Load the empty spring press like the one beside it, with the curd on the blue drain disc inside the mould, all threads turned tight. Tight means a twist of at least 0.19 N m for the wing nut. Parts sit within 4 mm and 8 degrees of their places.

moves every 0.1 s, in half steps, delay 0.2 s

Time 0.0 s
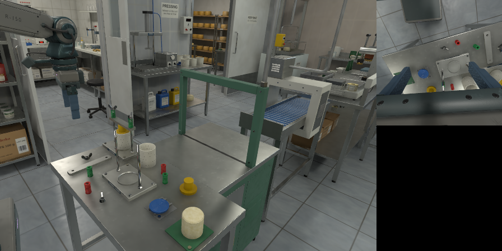C524 R413565430500600501444500583110e372497353

hold
B505500502
B518500506
B530500510
B533500511
B524500509
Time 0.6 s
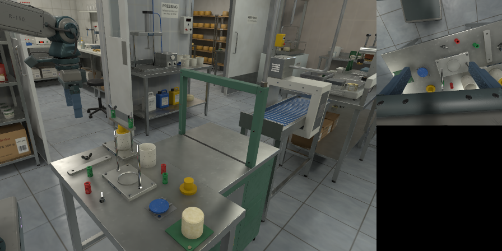C524 R416564433501600501443499582110e375497355

hold
hold
hold
hold
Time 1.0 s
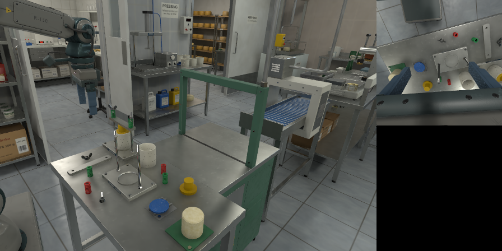C524 R421565439500600501441500581110e382497361

hold
hold
R516524498500498500482 B500500500
R536552496
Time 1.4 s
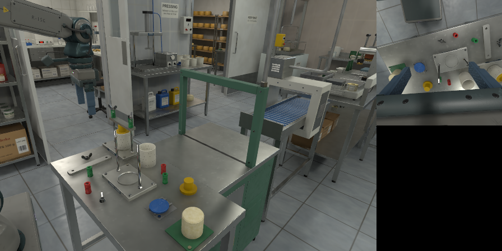C524 R421565439500600501441500581110e382497361

R554576494500496500500
R564588495
R568596495500496500500
R568598493500494500500
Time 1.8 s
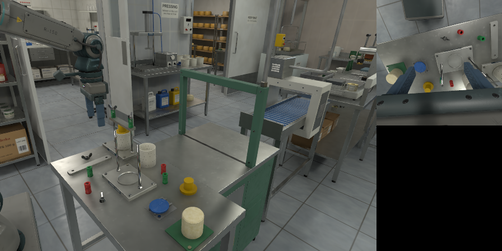C524 R430577438500600501439500580092e385497364

R568598493500494500500
R568598493502494500500
R568598495
R568596493500496500500
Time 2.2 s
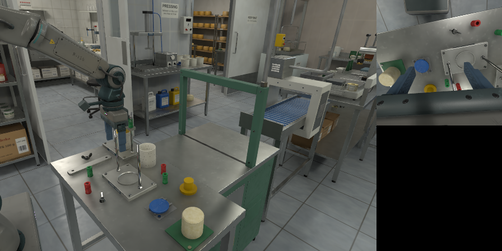C524 R445599437500600500436500577092e395499375

R568596495500494498500
R568598495500494498500
R568598493500496500500
R568596495500496500500
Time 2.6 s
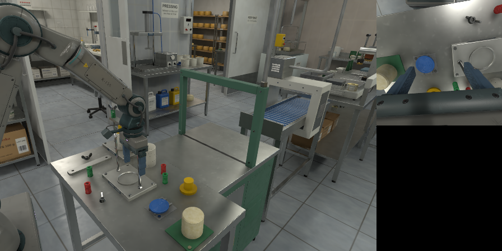C524 R460620436500600500433500574092e410505386

R564592495502494498500
R558584495502494498500
R546564496
R532544498500498500500
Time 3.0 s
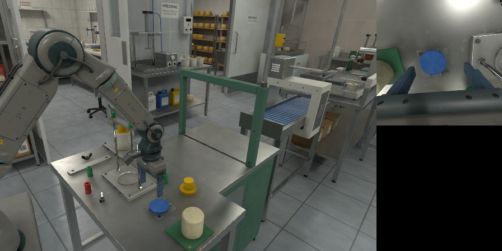C524 R474641435500600500431499572092e427517396

R514522498
hold
R500498500
hold
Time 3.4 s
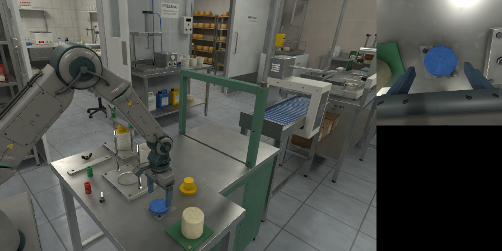C524 R480649434500600500430499571092e435524399

hold
hold
R500518504
R500536506
R500538504500500498500
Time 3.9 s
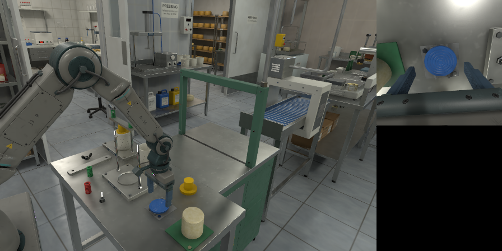C524 R480649434500600501430500571092e435524399

R500528502
R500520500
R502518500
R500510500
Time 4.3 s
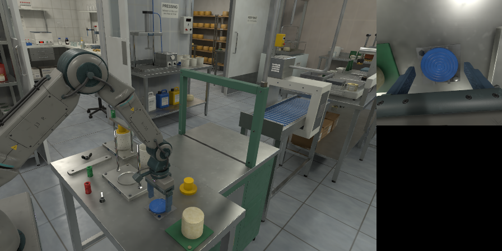C524 R480656435501600501430500571092e438528402

hold
R500498500500500500497
hold
R500500500500500500497
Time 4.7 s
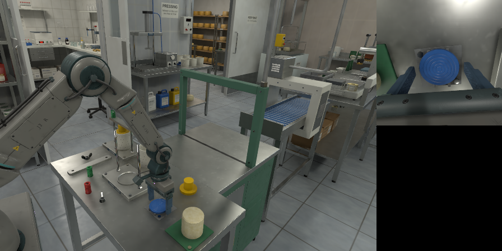C524 R480658436501600501430500571092e439530403

hold
R500500500500500500497
hold
R500500500500500500497
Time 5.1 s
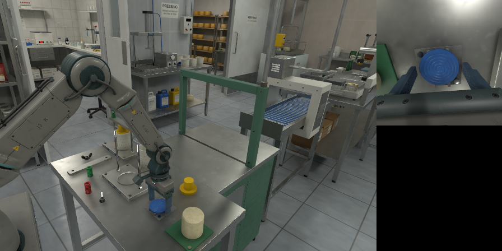C524 R480658436501600501430500571086e439530403

hold
R500500500500500500497
hold
R500500500500500500497
